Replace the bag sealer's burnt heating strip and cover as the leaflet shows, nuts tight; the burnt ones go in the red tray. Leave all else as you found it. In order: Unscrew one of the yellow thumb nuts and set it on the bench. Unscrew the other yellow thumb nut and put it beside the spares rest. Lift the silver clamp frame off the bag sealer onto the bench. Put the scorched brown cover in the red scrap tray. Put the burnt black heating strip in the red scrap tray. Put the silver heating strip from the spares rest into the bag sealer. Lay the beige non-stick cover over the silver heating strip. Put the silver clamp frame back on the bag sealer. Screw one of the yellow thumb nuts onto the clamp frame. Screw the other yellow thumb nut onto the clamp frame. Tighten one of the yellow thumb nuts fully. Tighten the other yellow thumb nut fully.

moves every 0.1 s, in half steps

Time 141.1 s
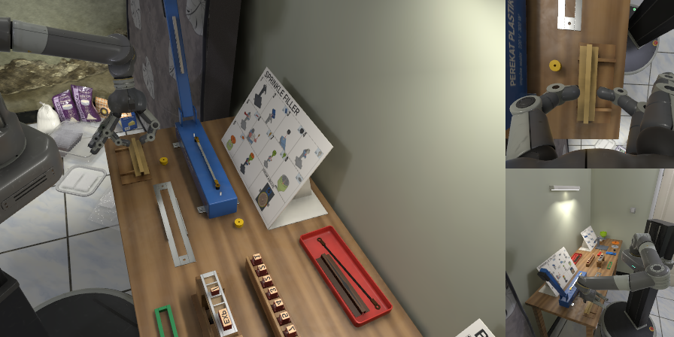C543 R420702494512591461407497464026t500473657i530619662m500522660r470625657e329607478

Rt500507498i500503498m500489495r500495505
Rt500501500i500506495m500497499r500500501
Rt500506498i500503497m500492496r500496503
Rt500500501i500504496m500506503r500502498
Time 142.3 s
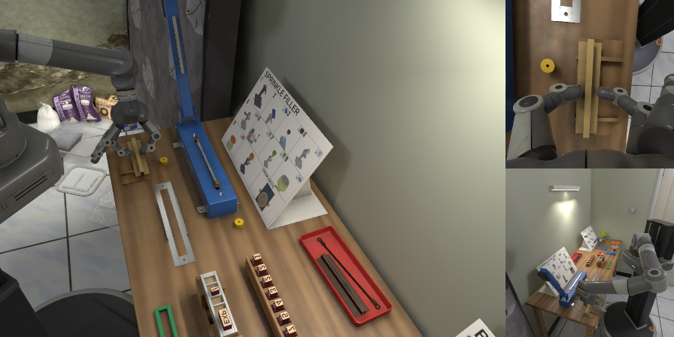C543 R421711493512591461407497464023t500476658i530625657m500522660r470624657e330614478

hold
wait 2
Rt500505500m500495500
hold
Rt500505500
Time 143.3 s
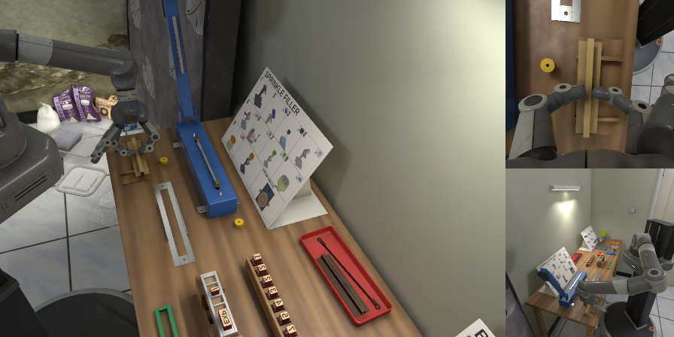C543 R421711494512591461407497464008t500482658i530625657m500513660r470624657e330614478

Rt500504499m500495500
Rt500504499m500495500
Rt500501499m500498499
Rt500503497i500495504m500494496r500496504
Rt500506495i500493506m500490493r500493506
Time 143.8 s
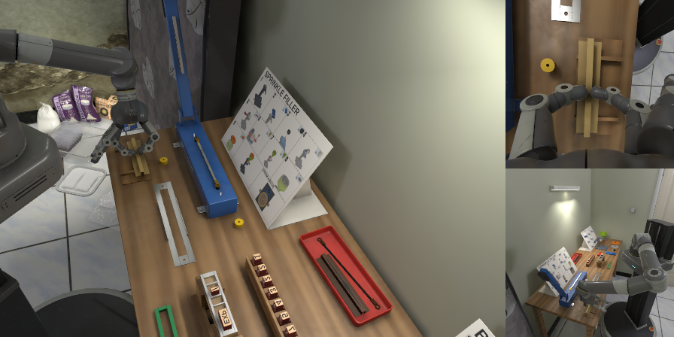C543 R421711494512591461407497464004t500484658i530624657m500511661r470624657e330614478

Ri500493506m500489493
Rt500508496i500492506m500488493r500492506
R502494499t500506497i500492506m500491495r500492506
R502488499t500504498i500492506m500494497r500492506
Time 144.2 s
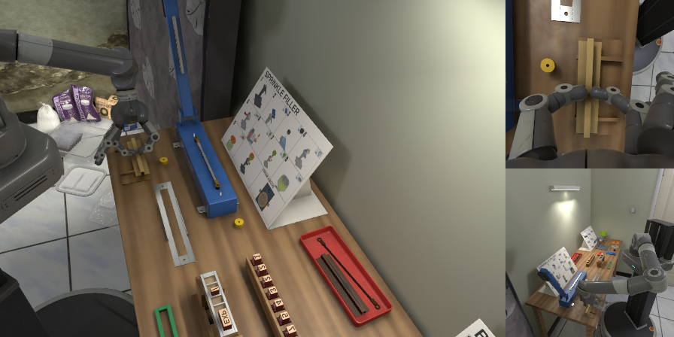C543 R421710493512591461407497464004t500484658i530615665m500511660r470615665e330614478

R500478500i500492505r500492505
R500468500i500492505r500492505
R500462500i500492505r500493504
R500458500i500492504r500493504
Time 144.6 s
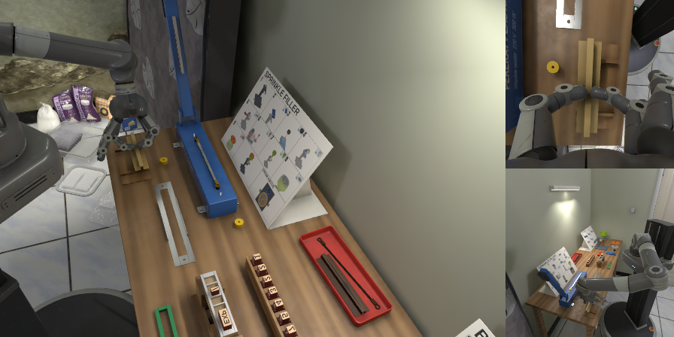C543 R421704494512591461407497464004t500484658i530605671m500511660r470606671e330609478

R500466500
R500484500r500495502
Ri500497501r500496502
hold
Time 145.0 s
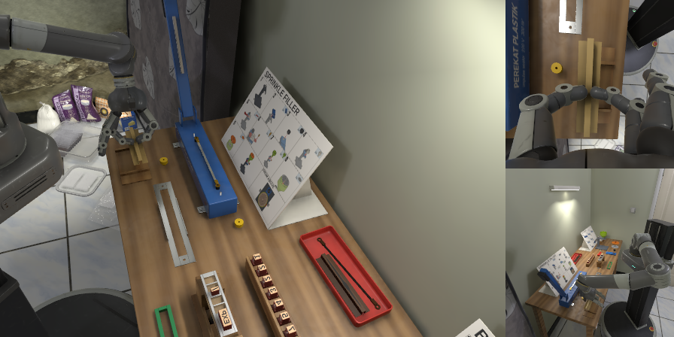C543 R421700494512591461407497464004t500484658i530598674m500511660r470599674e329606478

hold
R500484500
R502466499
R513446495
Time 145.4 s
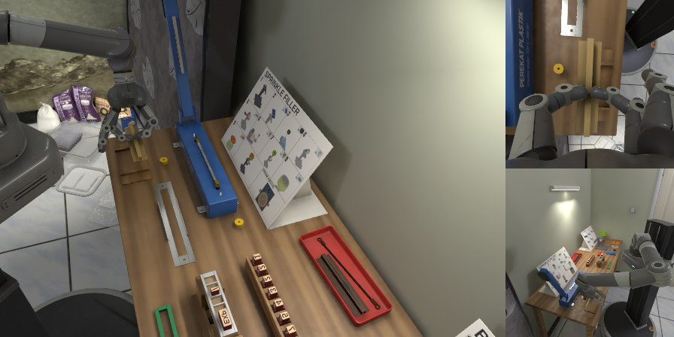C543 R421695493512591461407497464004t500484658i530597675m500511660r470598675e329603478

R530436489
R561452480
R590474474i500499501m500493496r500499500
R605490468499502498500t500505497m500492495r500498501
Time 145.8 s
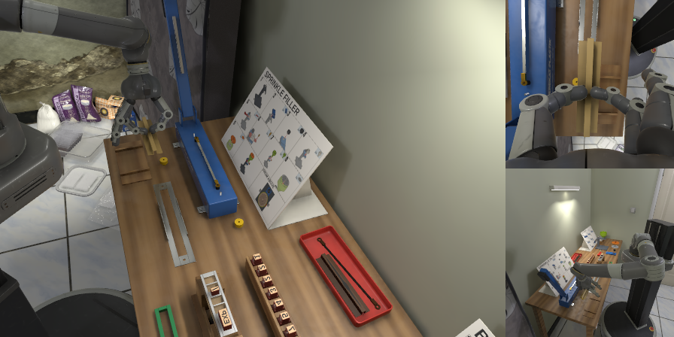C543 R437685488512591461407497465004t500484658i530597675m500511660r470597675e337597483

R605496466t500506497i500498501m500490495r500498501
R605496466501500497500m500489494r500498501
R605496468t500507496m500488493
R605498468t500508496e581514524
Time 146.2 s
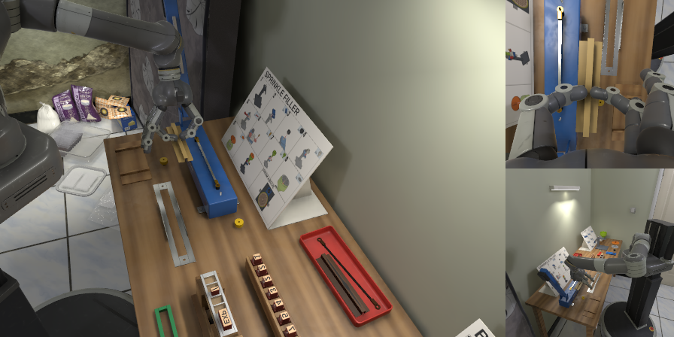C543 R460685481512591461406497465004t500484658i530595676m500511660r470596676e355597490

R601500468501500497500i500499500r500499500
R585512471
R565526479
R535532490
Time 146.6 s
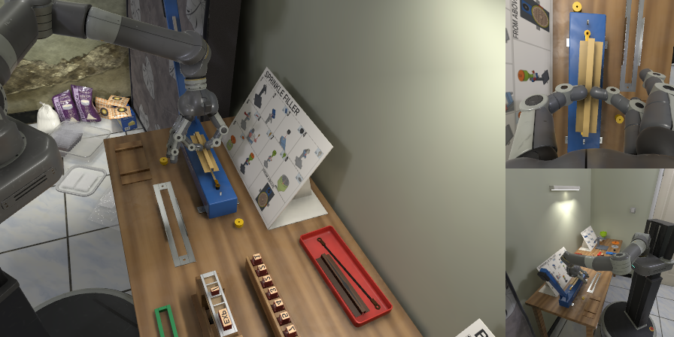C543 R477689475512591461406497465003t500484659i530594676m500511660r470594676e372601493

R512530498
R501520502
Rt500506497i500500501m500491495
Rt500504498m500494497
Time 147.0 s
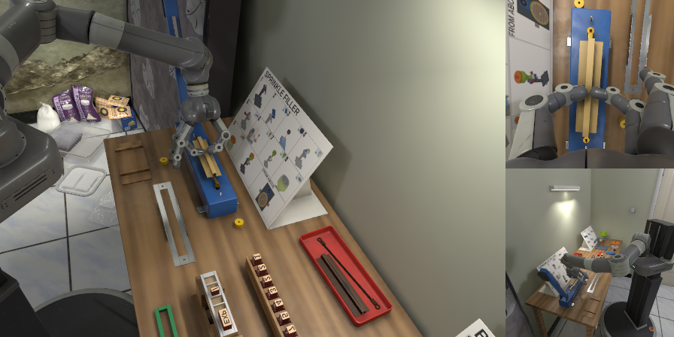C543 R478692475513591461406498465003t500484659i530595676m500511660r470595676e374604493

R498500501502500499500i500501500r500501500
Ri500502499r500502499
Rr500502499
R500500500
R497504499502498495500
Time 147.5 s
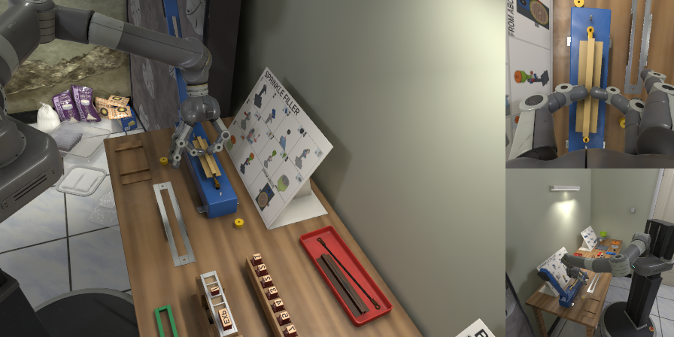C543 R478692475513591462406499465003t500484659i530596676m500511660r470596675e373604493

R497510499505494490500
R497510499504496492500
R500508500
R502508499
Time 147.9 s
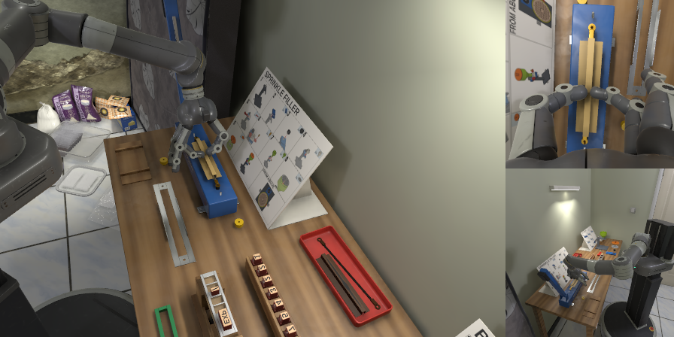C543 R477694475518592464407504463003t500484659i530597675m500511660r470597675e369606492

R500508500
R500506500
R500508500
R500510500
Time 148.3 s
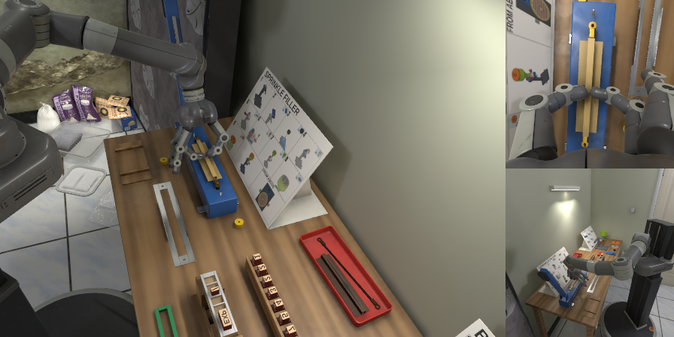C543 R477696475518592464407504463003t500484659i530597675m500511660r470597675e370607492

R500508500
R500506500
R499506498
hold
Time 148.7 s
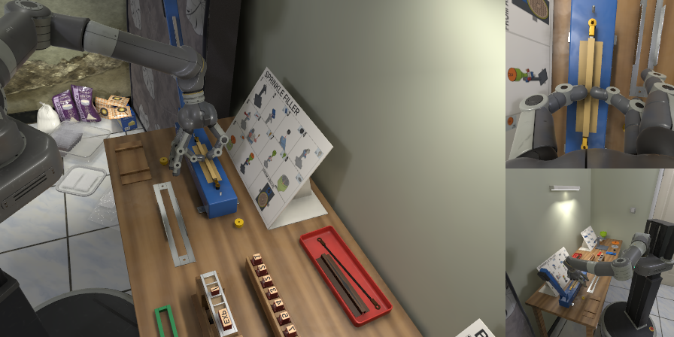C543 R477698475518592464407504463003t500484659i530597675m500511660r470597675e370608492

R500502500
hold
hold
Rt500503498i500501500m500496497r500501500
R500498500t500501499m500498499
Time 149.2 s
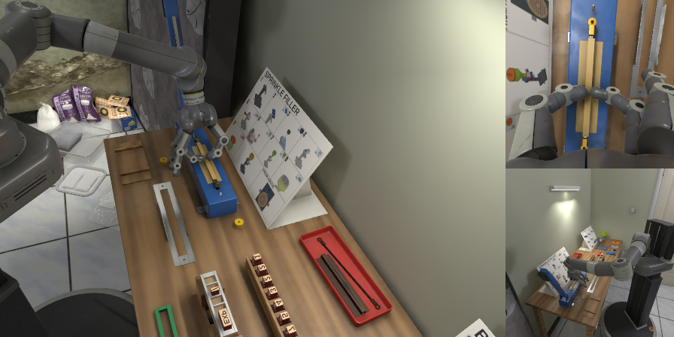C543 R477698475518592464407504463004t500484659i530597675m500511660r470597675e370608492

Rt500499500i500499500m500501500r500499500
Rt500497500i500499500m500502500r500499500
Rt500496500m500504500
Rt500492500i500511494m500510500r500511494
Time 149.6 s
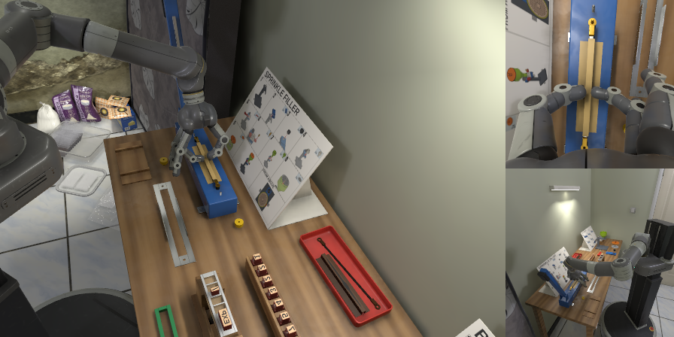C543 R477698475518592464407504463009t500481659i530596675m500513660r470597675e370608492

Rt500495500i500517491r500516491
Rt500497499i500517490m500506500r500521487
Ri500516489r500517489
Ri500513490r500513491
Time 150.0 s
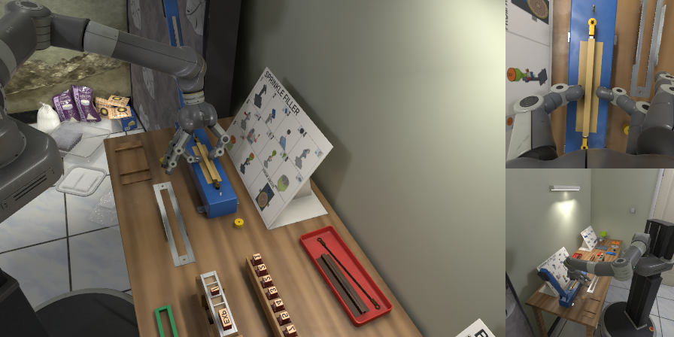C543 R477698475518592464407504463020t500477658i530616664m500520660r470619662e370608492

Ri500510492r500508494
R500498500
R500494500
R500478500i500501499
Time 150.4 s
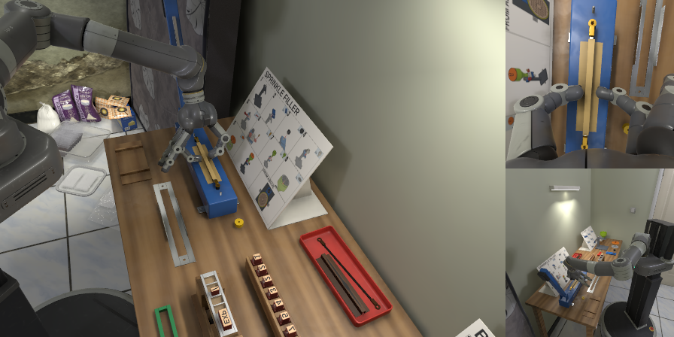C543 R477697475518592464407504463020t500477658i530624658m500520660r470624657e370608492

R500462500i500501499
R500458500
R501462497
R502476499
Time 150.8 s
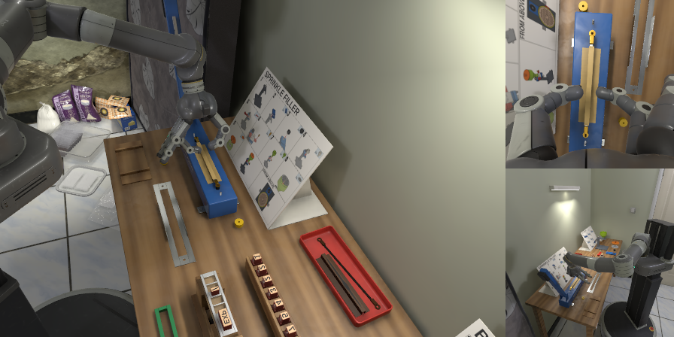C543 R477688475518592465407504463020t500477658i530625657m500520660r470624657e369602492

R500492500
hold
hold
Rt500498503m500503502
Rt500483515m500517513
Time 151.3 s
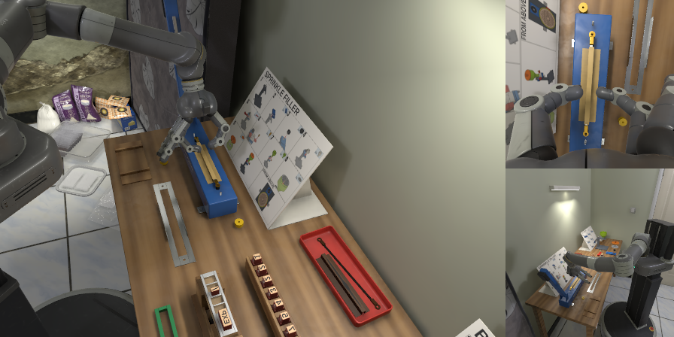C543 R477688475518592464407504463022t500476659i530625657m500522661r470624657e369602492

Rt500460521m500543520
Rt500443517m500558516
Rt500445506m500553506
Rt500466499m500533498
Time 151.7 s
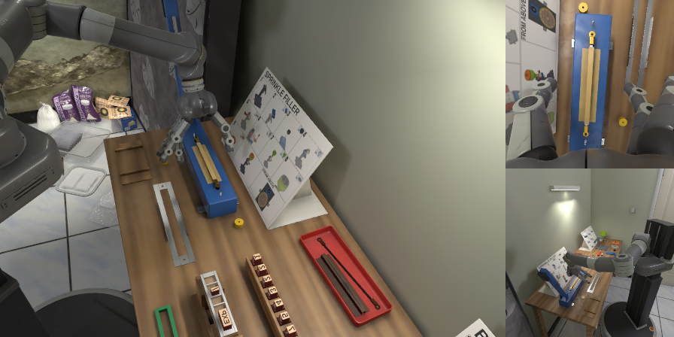C543 R477688475518592464407504463139t500420679i530625657m500582680r470624657e369602492

Rt500480496
hold
hold
R499482498t500507499m500492499
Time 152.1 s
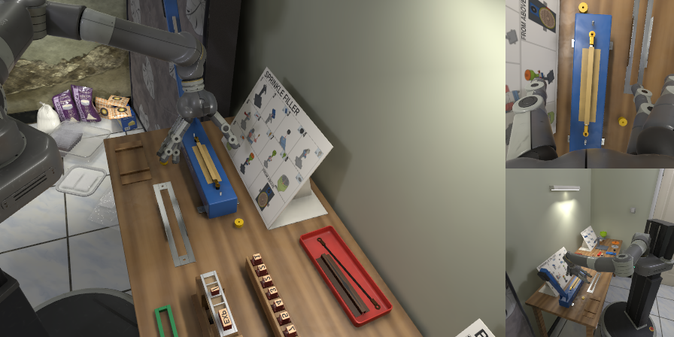C543 R477687475518592464407504463152t500408676i530625657m500590678r470624657e369602492

R495468491t500511500m500489500
R483474472t500510499m500489499
R473488450496500501500t500509499m500489500
R467504439t500508500m500489500
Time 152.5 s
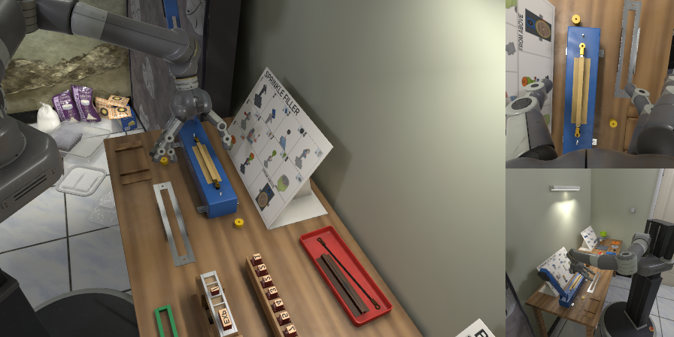C543 R473683467518591463407503463131t500421676i530625657m500575678r470624657e365598492

R467514439496502501500t500508500m500488500
R466520440495502504500t500507500m500488500
R465520438495502504500t500507500m500489500
R465520438494502502500t500507499m500488500
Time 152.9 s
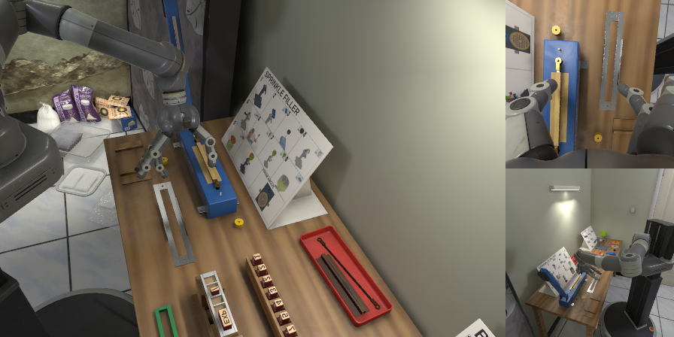C543 R465687454516591461407501464109t500429677i530625657m500561678r470624657e360598491

R465520438t500507499m500488500
R467522439496500501500t500508499m500488500e482520496
R470526441495500504500t500509500m500488500
R474536446495502504500t500509500m500488500
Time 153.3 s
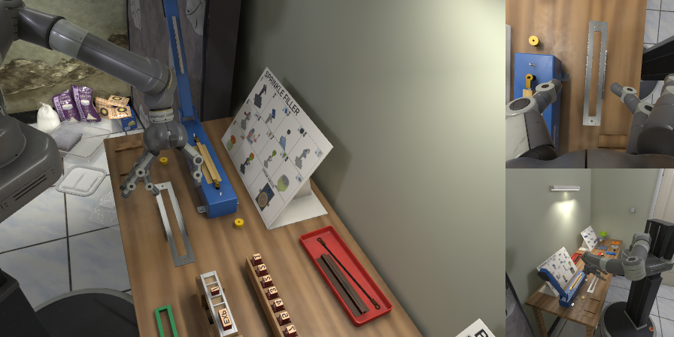C543 R458693440514590458407498464086t500437676i530625657m500547678r470624657e356602490

R479544454t500510500m500488500
R487542471t500510500m500488500
R496534484t500510500m500495500
R501520496t500511500m500495500
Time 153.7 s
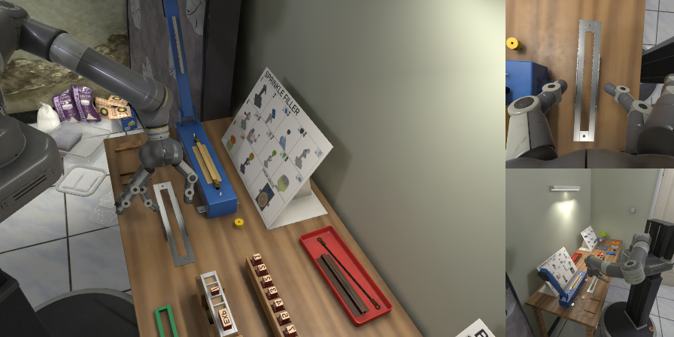C543 R455701435514589457407497464065t500448676i530625657m500536678r470624657e356608490

R500508500t500512500
Rt500512500
Rt500512500
Rt500502500i500499501m500494499
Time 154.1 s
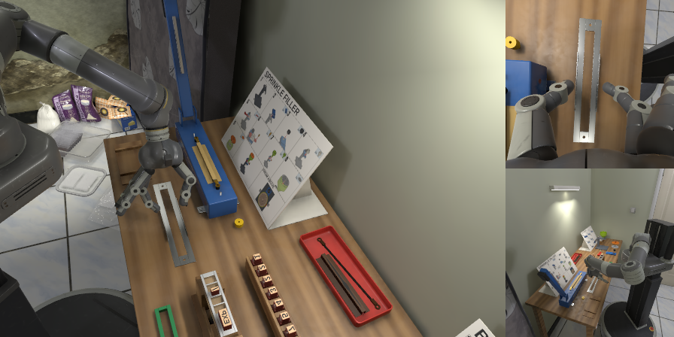C543 R455702435514589457407497464050t500461676i530625657m500534678r470624657e356608490

Rt500503500i500501500m500499500
R502502499t500503499i500499500m500496499
R504516494498502501500t500504500i500500499m500503500
R505530492t500503500
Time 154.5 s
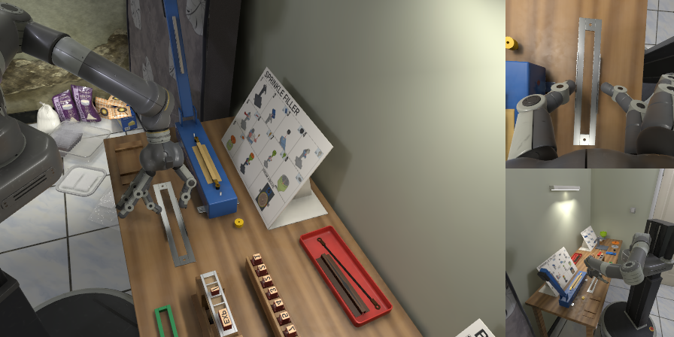C543 R456704434513589456406497465045t500463676i530621660m500531678r470624657e357609490

R504536494i500503497
R502534499500500500500i500503497
R500520500i500503497
R502506499
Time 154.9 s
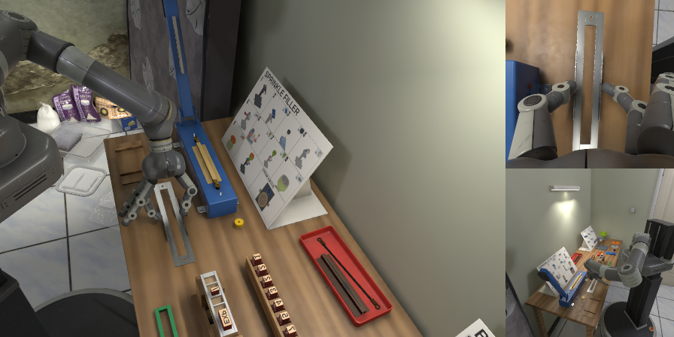C543 R456710434513589456406496466046t500464676i530619662m500534678r470624657e358614490

Ri500503497
R500500500i500503497
Ri500503497
Ri500503497
Rt500504500i500508493m500497500
Rt500512500m500489500
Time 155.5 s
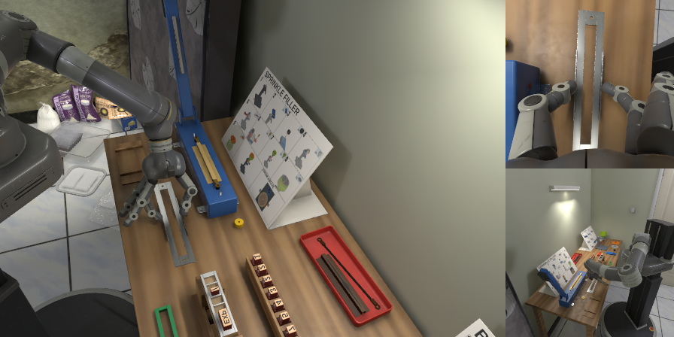C543 R456710434513589456406496465044t500466676i530618663m500533678r470624657e359614490

Rt500512500m500489500
Rt500512500m500489500
Rt500503499m500496499
Rt500511495i500500499m500480492r500497502
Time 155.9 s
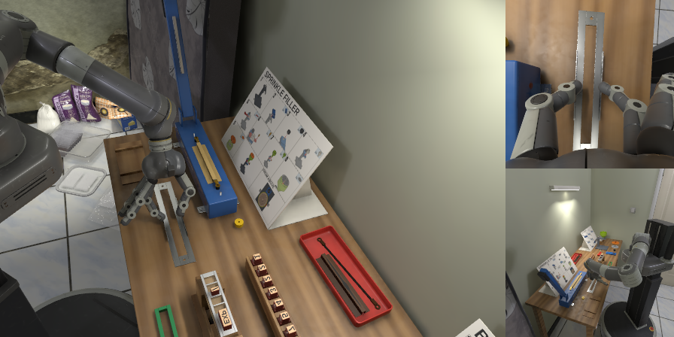C543 R456710434513589456406497466029t500474676i530622660m500526679r470624657e358614490

Rt500522490i500497503m500463482r500494505
Rt500529487i500493505m500455476r500492507
Rt500529487i500493505r500492506
Ri500493505r500492506
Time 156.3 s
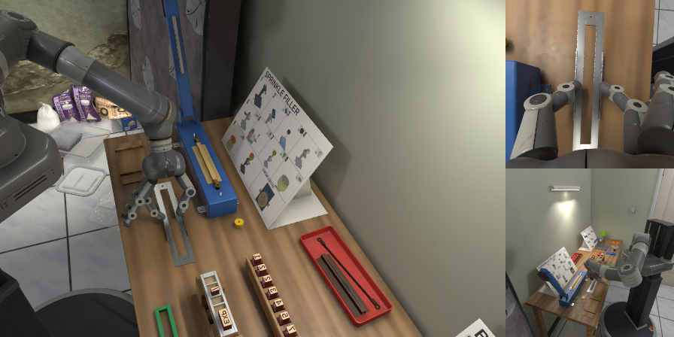C543 R456710434513589456406497466029t500473676i530614666m500526678r470615665e358614490

R500500500i500492505r500492506
R500494500i500492505r500492505
R500484500i500492505r500492505
R500472500i500492505
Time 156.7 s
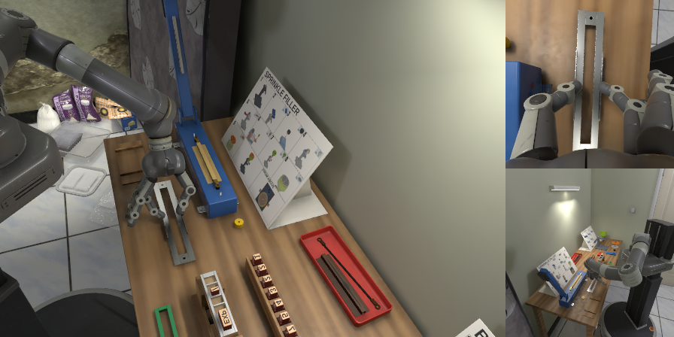C543 R456708434513589456406496466029t500473676i530605672m500526678r470606671e358613490

R500462500t500527488i500493504m500458478r500493504
R500456500t500522491m500466484r500493504
R500458500t500525490m500461481
R499476498t500528488i500498501m500457478
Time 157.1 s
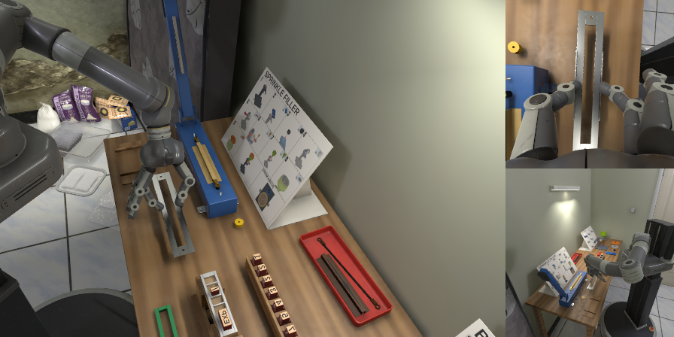C543 R456699434513589456406497465029t500473676i530599675m500526678r470599675e358607490

R500492500t500529487i500498501m500456476
Rr500499500
hold
R500496500i500499500r500499500
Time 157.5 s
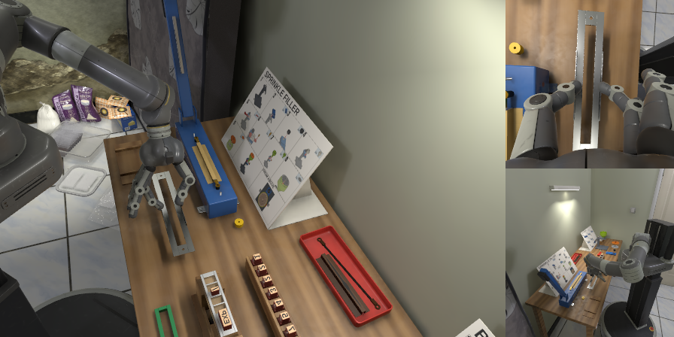C543 R456699434513589456406496465029t500473676i530598676m500526678r470598675e357606490

R500482500r500498501
R501462502
R501436504i500498501r500497501
R507420512
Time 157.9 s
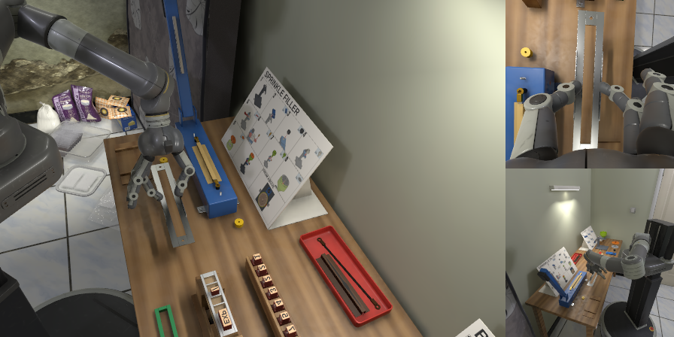C543 R456688434513589456406497465029t500473676i530596676m500526678r470595676e357600490

R523430545
R537452580
R548476597e528504507
R551490605
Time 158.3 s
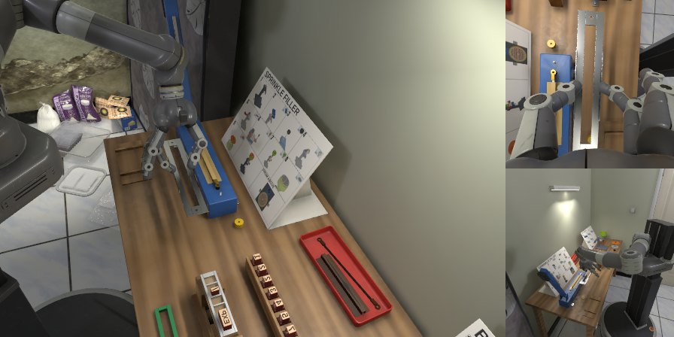C543 R465679452512589456406496466029t500473676i530595677m500526678r470594676e360595491

R551496605498498501500
R548500604
R543512589
R535524573
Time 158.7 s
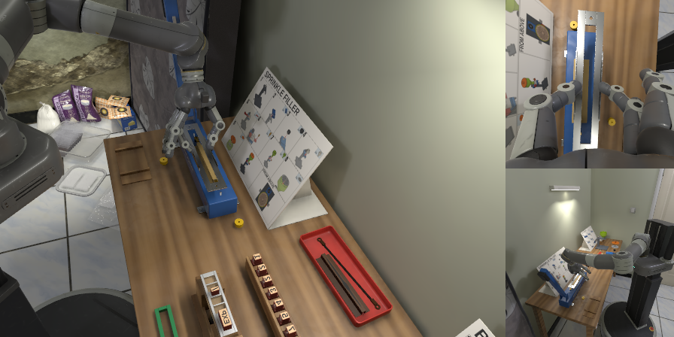C543 R476681473512588455406495465029t500473676i530595677m500526678r470594676e370598492

R519532542
R505532513
R500520500
R500508500
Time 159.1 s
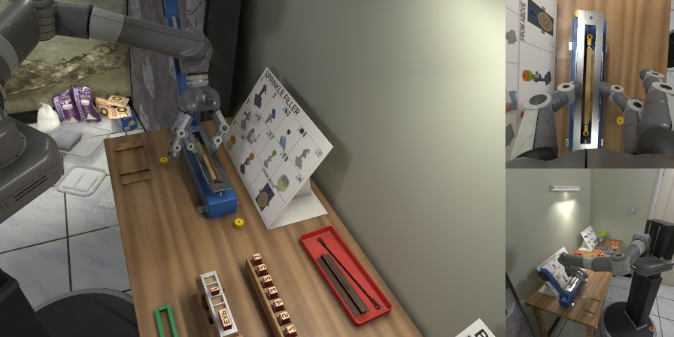C543 R477686476513588455406496465029t500473676i530595677m500526678r470594676e374602493

hold
hold
hold
R497506499499500498500
R497516499
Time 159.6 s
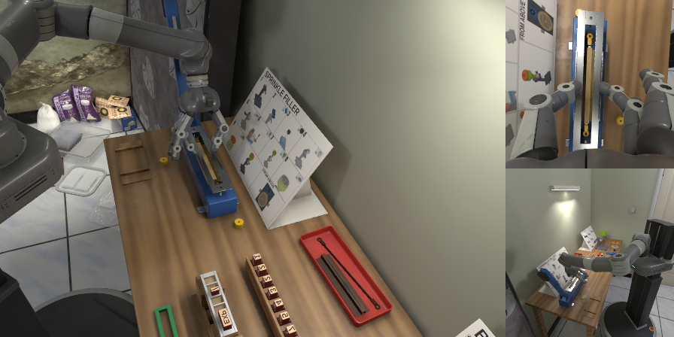C543 R477687476513588455406496465029t500473676i530595677m500526678r470594676e373603493

R500516500
R500508500499498498500
R502504499
R500502500
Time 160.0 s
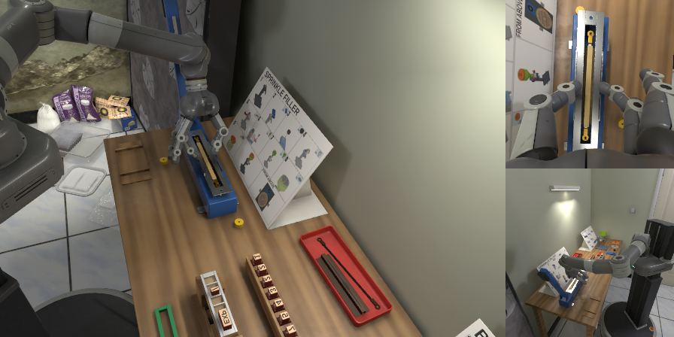C543 R477690476514588455407497464029t500473676i530595677m500526678r470594676e372605493

hold
R501500502
R498500501
hold
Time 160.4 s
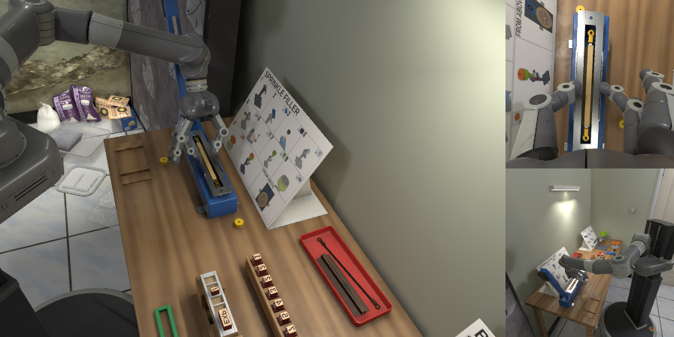C543 R477690476514588455407497464029t500473676i530595677m500526678r470594676e373605493

R499502498
R501504497503500501500
R502504499
R502502499503500501500
